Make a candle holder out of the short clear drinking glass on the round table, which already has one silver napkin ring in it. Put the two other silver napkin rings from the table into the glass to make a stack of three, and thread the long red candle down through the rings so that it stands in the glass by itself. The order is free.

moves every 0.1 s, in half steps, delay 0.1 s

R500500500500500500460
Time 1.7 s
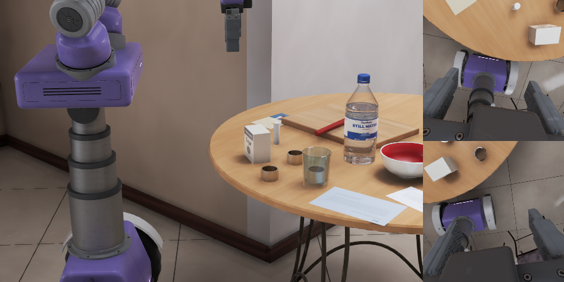C520 R510579639500600500500500400094e441492647 L515587721500600500500500400094e460494759

R504512501500500500460
R511532503500500500460
R518558505499500498460
R527578507499500498460
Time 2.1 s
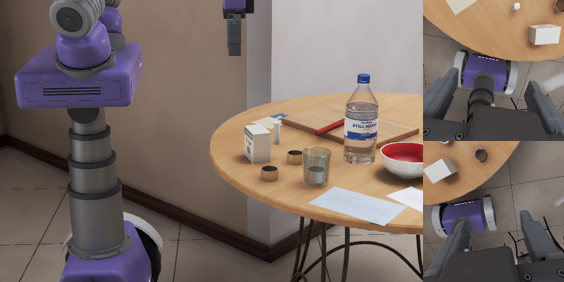C520 R513586640501600500500500400057e445494646 L515587721500600500500500400094e460494759

R531590508499500498460
R534598509499500496460
R534602511499500496460
R534604511499500496473
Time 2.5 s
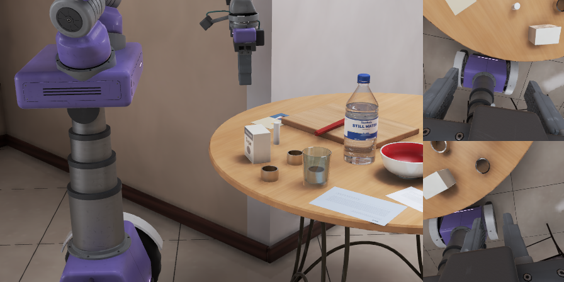C520 R520607642502600500500499400013e459502645 L515587721500600500500500400094e460494759

R534604511499500496500
R534604511499500496500
R534602509499500496500
R532604510499500496500
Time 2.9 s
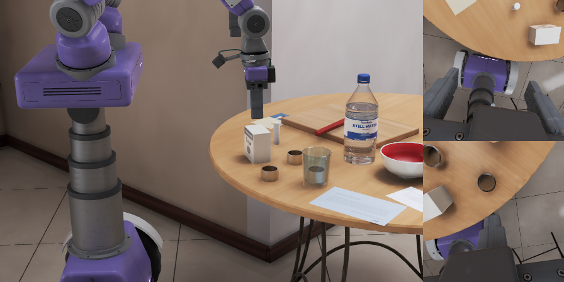C520 R527630644504600499500499400000e474516646 L515587721500600500500500400094e460494759

R529600509499500496500
R525594508
R518578505
R511556503499500496500
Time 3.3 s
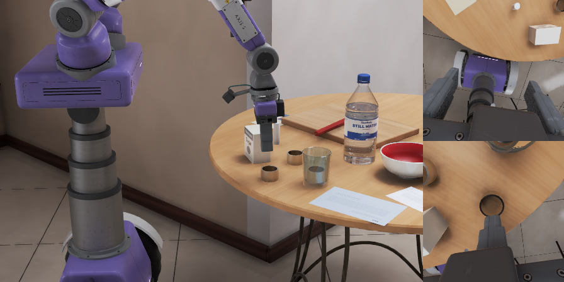C520 R532651646505600498500498400000e484532647 L515587721500600500500500400094e460494759

R504530501
hold
R502500499
hold
R500500500
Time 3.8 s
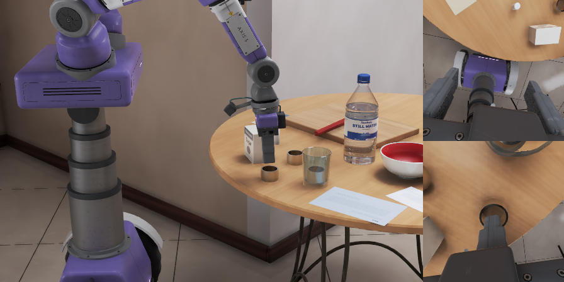C520 R533655646507600498500498400000e486535648 L515587721500600500500500400094e460494759

R500502500
R500508500
R502512499
R502512499
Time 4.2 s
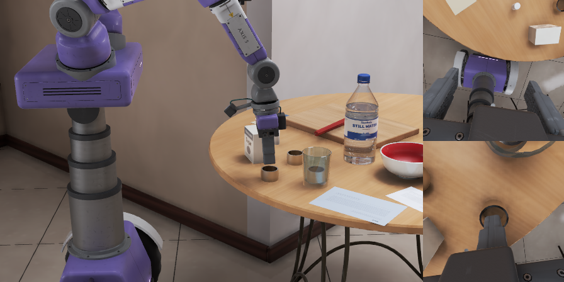C520 R533656646507600498500498400000e486536648 L515587721500600500500500400094e460494759

R500510500
R500510500
R500512500
R500512500
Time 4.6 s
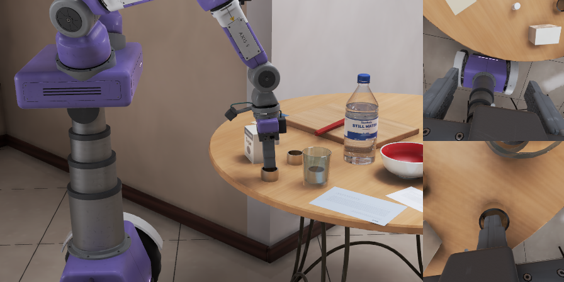C520 R534658646507600498500498400000e487538648 L515587721500600500500500400094e460494759

R501512498
R501512498
R500510500500500500512
R501506502
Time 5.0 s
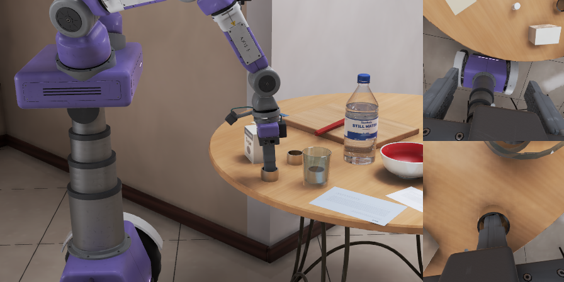C520 R534661646507600498500498400000e487540648 L515587721500600500500500400094e460494759

R500504500
hold
hold
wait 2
R500486500
